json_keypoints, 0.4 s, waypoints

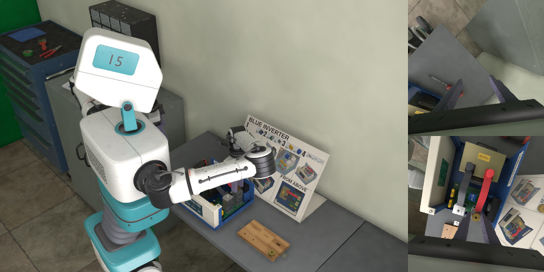R 449 -90 115, 0 0 -100, 95 32 0, 31. L 358 354 177, 32 12 -94, 39 89 24, 80. Base. Camera -339 -1123 1285, 43 69 -58, 84 -55 -4
{"right": {"points": [449.2, -89.6, 234.7, 425.2, -98.0, 114.7, 473.1, -81.8, 114.6]}, "left": {"points": [320.3, 340.1, 290.3, 377.7, 398.9, 189.5, 338.9, 309.6, 165.2]}, "base": [0.0, 0.0, 0.000]}

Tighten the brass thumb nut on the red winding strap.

{"right": {"points": [449.1, -90.1, 234.8, 442.0, -114.4, 114.8, 456.6, -66.0, 114.8]}, "left": {"points": [320.4, 340.0, 290.4, 377.8, 398.8, 189.6, 338.9, 309.5, 165.3]}, "base": [-0.2, 0.0, 0.000]}
